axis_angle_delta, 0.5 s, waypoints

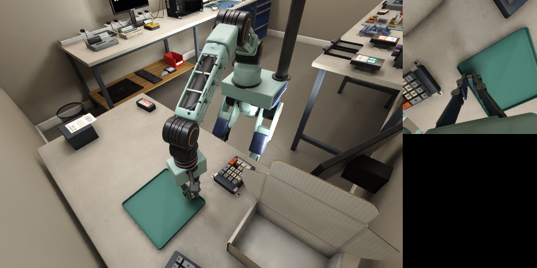R 651 125 33, 0 0 -100, 93 -38 0, 13. Base. Camera 888 382 642, -55 -45 -70, -58 81 -7

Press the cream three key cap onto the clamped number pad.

position: -3.8 -1.7 3.2; rotation: 0.01 0.01 1.00 28.7; gripper: 0.7
base: 0.0 0.0 0.0
